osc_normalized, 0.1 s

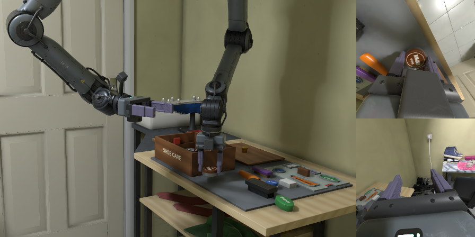R 211 -130 302, 91 42 0, 42 -91 0, 76. L 89 135 56, 0 0 -100, -71 -71 0, 54. Base. Camera 1313 -727 528, -84 50 -20, 51 86 2

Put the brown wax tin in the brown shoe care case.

[0.000, 0.000, 0.000, 0.000, 0.000, 0.000, -0.61, -0.047, 0.023, 0.130, 0.000, 0.000, 0.000, 0.11, 0.000, 0.000, 0.000]
